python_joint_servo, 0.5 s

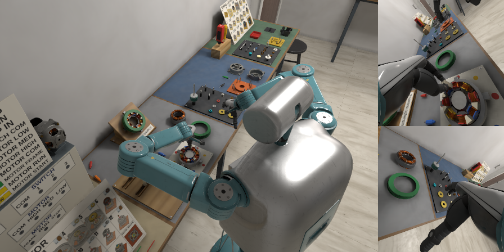R joints 100 47 -99 129 51 -93 106, 466 -199 123, 0 0 -100, 92 -39 0, 96, tips 15 -32 111, 21 125 112, 4 125 112. L joints 105 31 -114 111 54 -38 53, 486 32 76, 3 -4 -100, -68 73 -5, 0, tips 15 -36 124, 16 -57 125, 7 -44 63. Torso joints 281. Base. Camera -190 556 1062, 56 -42 -71, -61 -80 0
right.servo_j([1.754, 0.822, -1.735, 2.254, 0.884, -1.629, 1.856])
right.gripper.move(0.096)
right.move_thumb(0.015, -0.032, 0.111)
right.move_index(0.021, 0.125, 0.112)
right.move_middle(0.004, 0.125, 0.112)
left.servo_j([1.830, 0.543, -1.996, 1.939, 0.950, -0.665, 0.925])
left.gripper.move(0.000)
left.move_thumb(0.015, -0.036, 0.124)
left.move_index(0.016, -0.057, 0.125)
left.move_middle(0.007, -0.044, 0.063)
torso.move(0.281)
base.move(0.000, 0.000, 0.000)

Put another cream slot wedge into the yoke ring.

left.servo_j([1.734, 0.562, -1.981, 1.934, 0.803, -0.647, 0.977])
left.move_thumb(0.016, -0.041, 0.122)
left.move_index(0.017, -0.052, 0.123)
left.move_middle(0.007, -0.045, 0.063)
